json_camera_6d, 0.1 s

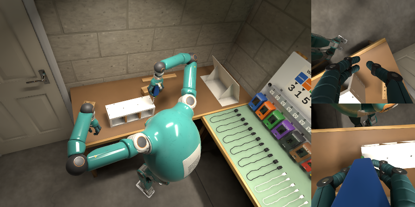R -4 -82 1337, -12 63 76, -93 20 -32, 35, tips 0 -26 145, 12 25 147, -12 27 146. L -400 179 1166, -13 63 77, -97 -24 3, 14, tips 0 16 146, 12 -15 147, -12 -15 147. Base. Camera 1234, 12 -63 -77
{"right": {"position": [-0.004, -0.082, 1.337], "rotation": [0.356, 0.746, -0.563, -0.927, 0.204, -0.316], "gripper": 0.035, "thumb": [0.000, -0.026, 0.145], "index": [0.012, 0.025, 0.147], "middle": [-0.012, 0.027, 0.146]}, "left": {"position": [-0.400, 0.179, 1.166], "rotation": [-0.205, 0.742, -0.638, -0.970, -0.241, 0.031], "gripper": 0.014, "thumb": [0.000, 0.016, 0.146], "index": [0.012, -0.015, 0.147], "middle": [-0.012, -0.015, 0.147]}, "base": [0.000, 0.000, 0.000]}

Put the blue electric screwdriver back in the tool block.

{"right": {"position": [-0.002, -0.092, 1.326], "rotation": [0.350, 0.747, -0.566, -0.929, 0.198, -0.313], "gripper": 0.021, "thumb": [0.000, 0.009, 0.128], "index": [0.012, -0.003, 0.135], "middle": [-0.012, -0.003, 0.134]}, "left": {"position": [-0.400, 0.180, 1.166], "rotation": [-0.205, 0.741, -0.639, -0.970, -0.240, 0.032], "gripper": 0.014, "thumb": [0.000, 0.016, 0.146], "index": [0.012, -0.015, 0.147], "middle": [-0.012, -0.015, 0.146]}, "base": [0.000, 0.000, 0.000]}
